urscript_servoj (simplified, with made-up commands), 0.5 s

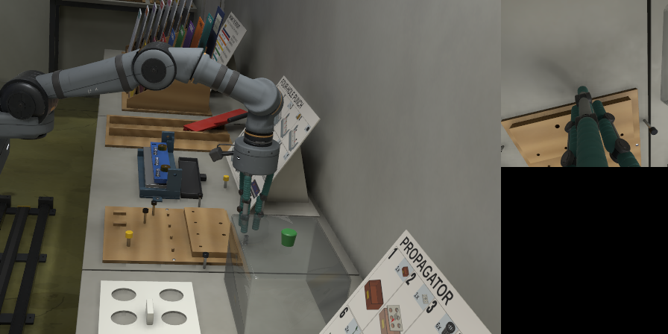R joints -7 18 62 48 -24 84 -65, 708 -74 46, 0 0 -100, 50 -87 0, 23. Torso joints 711. Base. Camera 392 -1521 742, 19 92 -35, 98 -16 12
servoj([-0.1302, 0.3175, 1.0773, 0.8330, -0.4235, 1.4575, -1.1284])
rq_move(209)
set_torso([0.711])
set_base([0.000, 0.000, 0.0000])

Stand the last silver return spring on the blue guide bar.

servoj([-0.1376, 0.3251, 1.1388, 0.8321, -0.3956, 1.3815, -1.1008])
set_base([0.000, 0.000, -0.0001])
